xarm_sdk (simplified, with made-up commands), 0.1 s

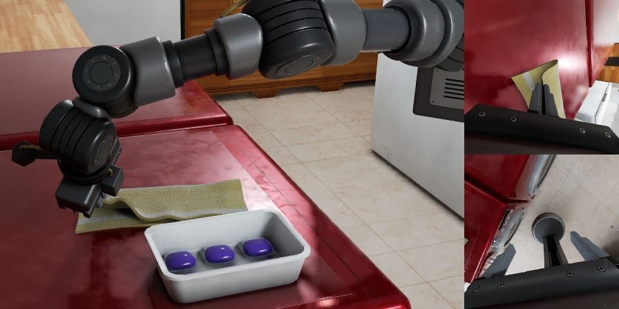R 386 25 1257, 0 0 -100, 0 -100 0, 110. L 486 674 1031, 34 -58 -74, 2 -78 62, 3. Camera -110 1457 1523, 39 -83 -40, -90 -44 1
right.set_servo_cartesian([385.7, 25.2, 1256.9, 180.0, 0.0, 0.0])
right.set_gripper_position(850)
left.set_servo_cartesian([485.9, 673.7, 1030.8, 139.9, -14.6, 13.2])
left.set_gripper_position(24)

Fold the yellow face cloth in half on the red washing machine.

left.set_servo_cartesian([486.7, 685.5, 1020.7, 140.1, -14.9, 13.2])
left.set_gripper_position(51)
